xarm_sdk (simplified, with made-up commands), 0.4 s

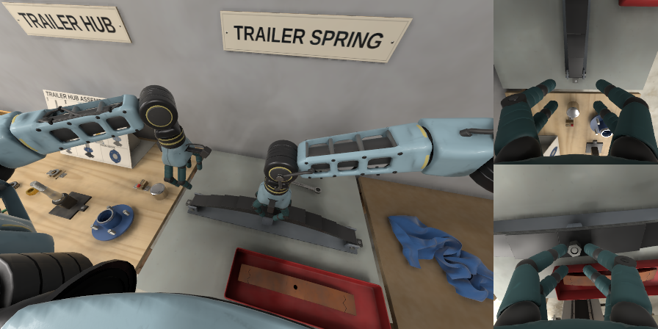R 360 1 138, 0 0 -100, -7 -100 0, 23, tips 18 -20 131, 19 20 131, -19 19 131, -19 -19 131. L 379 260 211, 0 0 -100, -100 0 0, 56, tips 19 36 131, 19 -36 131, -19 -36 131, -19 36 131. Base. Camera 129 20 607, 63 15 -76, 23 -97 0
right.set_servo_cartesian([359.8, 0.7, 137.8, 179.7, 0.0, -4.0])
right.set_gripper_position(174)
right.move_thumb(18.5, -19.5, 130.6)
right.move_index(18.6, 19.6, 131.1)
right.move_middle(-18.6, 19.3, 130.6)
right.move_ring(-18.6, -19.4, 130.7)
left.set_servo_cartesian([379.5, 259.8, 210.8, -180.0, -0.2, -90.0])
left.set_gripper_position(425)
left.move_thumb(18.6, 36.1, 130.7)
left.move_index(18.6, -36.0, 130.6)
left.move_middle(-18.6, -36.0, 130.8)
left.move_ring(-18.6, 35.9, 131.0)
base.move(0.0, 0.0, 0.0)

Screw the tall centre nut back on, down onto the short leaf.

right.set_servo_cartesian([368.5, -16.3, 137.5, 179.7, 0.1, 58.6])
right.set_gripper_position(178)
right.move_thumb(18.4, -19.7, 130.6)
right.move_index(18.6, 20.4, 131.0)
right.move_middle(-18.6, 19.7, 130.7)
right.move_ring(-18.6, -19.8, 130.8)
left.set_servo_cartesian([379.5, 259.9, 210.8, -180.0, -0.1, -90.0])
left.set_gripper_position(433)
left.move_thumb(18.6, 37.0, 130.7)
left.move_index(18.6, -36.3, 130.6)
left.move_middle(-18.6, -36.3, 130.8)
left.move_ring(-18.6, 36.0, 131.0)
